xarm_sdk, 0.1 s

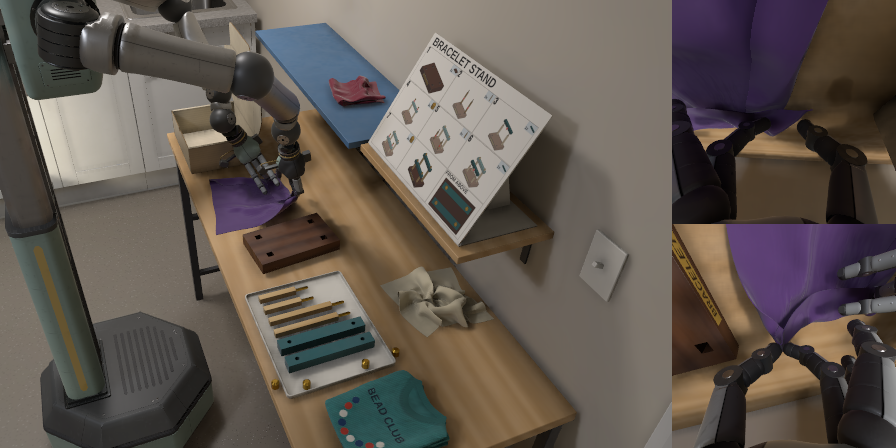R 581 -94 80, 18 19 -97, -2 98 19, 1, tips 0 -12 145, 23 77 145, 0 7 146, -23 77 145. L 553 101 25, 52 -7 -85, 11 99 -1, 30, tips 0 25 145, 23 -103 129, 0 -23 146, -23 -103 129. Base. Camera 81 -1495 1113, 33 72 -61, 92 -39 3
right.set_servo_cartesian([581.5, -93.9, 80.2, 168.9, 10.2, 179.3])
right.set_gripper_position(4)
right.move_thumb(0.0, -11.8, 144.6)
right.move_index(23.0, 77.4, 145.2)
right.move_middle(0.0, 6.5, 145.5)
right.move_ring(-23.0, 77.3, 144.9)
left.set_servo_cartesian([553.3, 101.2, 25.0, -179.2, 31.3, 174.0])
left.set_gripper_position(201)
left.move_thumb(0.0, 24.6, 144.8)
left.move_index(23.0, -102.5, 129.2)
left.move_middle(0.0, -23.0, 146.2)
left.move_ring(-23.0, -102.7, 129.2)
base.move(0.0, 0.0, 0.0)

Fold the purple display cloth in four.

right.set_servo_cartesian([581.4, -93.6, 80.5, 168.9, 10.2, 179.3])
right.set_gripper_position(0)
right.move_thumb(0.0, -4.7, 141.5)
right.move_index(23.0, 77.3, 145.2)
right.move_middle(0.0, -2.6, 141.5)
right.move_ring(-23.0, 77.4, 144.9)
left.set_servo_cartesian([553.8, 100.3, 23.2, -179.1, 31.3, 174.0])
left.move_thumb(0.0, 25.1, 144.9)
left.move_index(23.0, -103.4, 128.5)
left.move_middle(0.0, -23.1, 146.2)
left.move_ring(-23.0, -102.3, 129.5)
base.move(0.0, 0.1, 0.0)
